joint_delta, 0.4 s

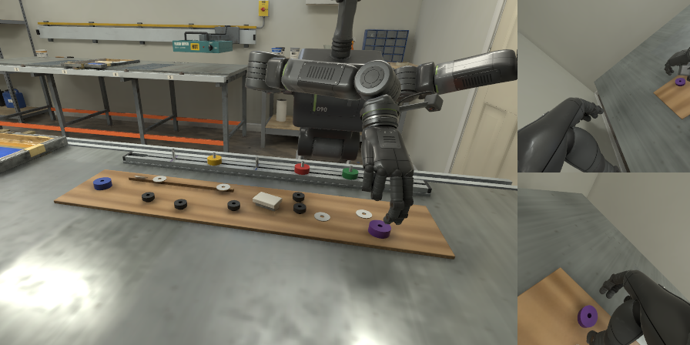R joints 114 -1 -95 56 -108 66 -127, 686 85 61, 0 0 -100, 98 18 0, 62, tips 15 8 124, 24 85 125, 7 86 125, -10 40 66, -22 39 59. L joints 137 60 -70 85 86 -106 24, 503 383 333, 0 0 -100, -100 0 0, 96, tips 15 12 123, 21 -106 124, 4 -106 125, -13 -107 122, -28 -104 102. Torso joints 130. Base. Camera 1186 -51 337, -89 -17 -42, -20 98 2

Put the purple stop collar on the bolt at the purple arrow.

R454503516506450493511489t500505500i500494500m500494500r500500500l501500499 L496502499502500503500500 T502 B500500500
